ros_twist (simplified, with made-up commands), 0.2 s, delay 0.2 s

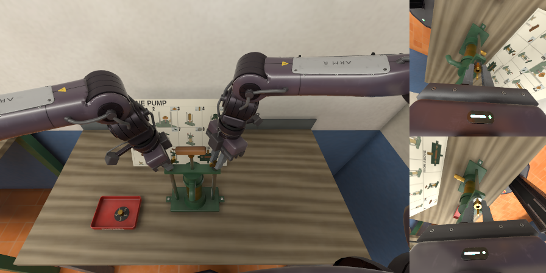R 438 -106 278, -10 24 -97, -92 -39 0, 17. L 461 37 277, 7 -25 -97, 96 28 0, 17. Base. Head -10 50. Camera 133 -15 776, 63 -12 -77, -18 -98 0

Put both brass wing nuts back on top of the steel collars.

right_twist: {linear: {x: 0.000, y: 0.000, z: 0.000}, angular: {x: 0.00, y: 0.00, z: 0.00}}
right_gripper: {position: 0.012}
left_twist: {linear: {x: -0.001, y: 0.001, z: 0.002}, angular: {x: 0.00, y: 0.00, z: 0.00}}
left_gripper: {position: 0.012}
cmd_vel: {linear: {x: 0.000, y: 0.000}, angular: {z: 0.00}}
head: {pan: 0.00, tilt: 0.00}
